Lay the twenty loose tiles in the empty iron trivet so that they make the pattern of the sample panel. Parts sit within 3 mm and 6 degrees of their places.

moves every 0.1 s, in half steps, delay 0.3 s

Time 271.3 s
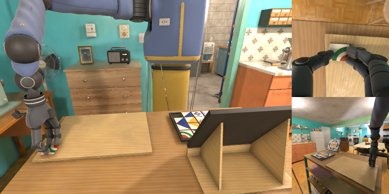C522 R406597372500600500492500600029t500473676i515525677m485525677e377455463

Rt500510497m500493498
R502496502
R502490502t500511496i500492498m500492498
R511476506500496500500
R525460513500492500500t500513496i500491497m500491497e500478502
R546454521500486500500
R568460530500478500500t500514495i500490497m500489497
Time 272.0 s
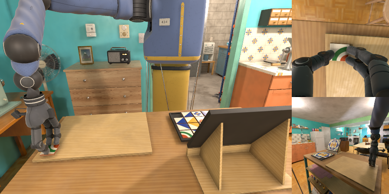C522 R406596373500600500491500600029t500474676i515525678m485525678e377455463

R589472540500472500500
R605482549500466500500
R612488553502464500500e516488480
R614494555502464500500e524488470
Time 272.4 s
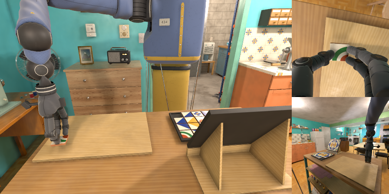C522 R418588378500600499478501598029t500474676i515525678m485525678e376449465

R616496554502462500500e515516476
R616498554500462500500e513532477
R614498555500462500500
R614498555502462500500
